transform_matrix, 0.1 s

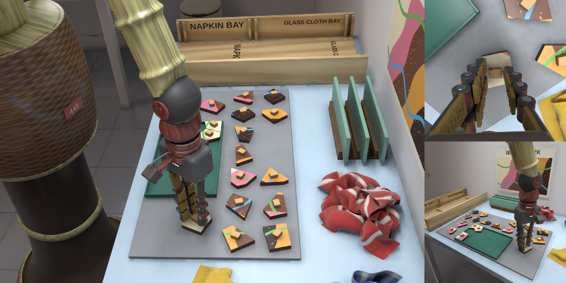R 586 -114 43, 0 0 -100, 97 -25 0, 23. Camera 970 -654 768, -40 66 -64, 89 45 -9
matrix: 0.249 0.969 0.003 0.586 0.969 -0.249 -0.003 -0.114 -0.002 0.003 -1.000 0.043; gripper: 0.023

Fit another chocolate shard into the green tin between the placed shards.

matrix: 0.249 0.968 0.005 0.586 0.968 -0.249 -0.003 -0.114 -0.002 0.006 -1.000 0.044; gripper: 0.015
